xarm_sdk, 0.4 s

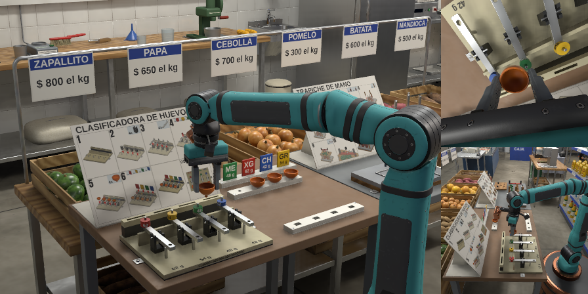R 552 232 134, 1 0 -100, 10 100 0, 47. Camera -842 872 767, 85 -42 -32, -44 -90 0
arm.set_servo_cartesian([551.6, 231.6, 133.5, -179.9, 0.5, 174.5])
arm.set_gripper_position(364)

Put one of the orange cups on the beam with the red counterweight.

arm.set_servo_cartesian([477.9, 316.5, 128.9, -180.2, 0.1, 182.7])
arm.set_gripper_position(343)
